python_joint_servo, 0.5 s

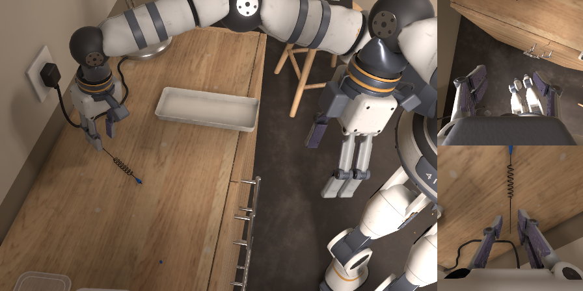R joints 139 37 24 41 -40 -73 66, 549 -477 55, 12 -5 -99, 97 20 11, 30. L joints 155 -2 92 85 -61 -95 64, 330 -81 236, 28 3 -96, -39 -91 -14, 89. Torso joints 388. Camera 662 134 756, -34 -51 -79, -83 56 -1
right.servo_j([2.423, 0.638, 0.424, 0.721, -0.705, -1.267, 1.146])
right.gripper.move(0.030)
left.servo_j([2.713, -0.042, 1.607, 1.481, -1.073, -1.654, 1.122])
left.gripper.move(0.089)
torso.move(0.388)

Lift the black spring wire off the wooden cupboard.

right.servo_j([2.420, 0.642, 0.421, 0.736, -0.706, -1.250, 1.151])
left.servo_j([2.677, -0.071, 1.539, 1.584, -1.313, -1.486, 0.911])
left.gripper.move(0.072)
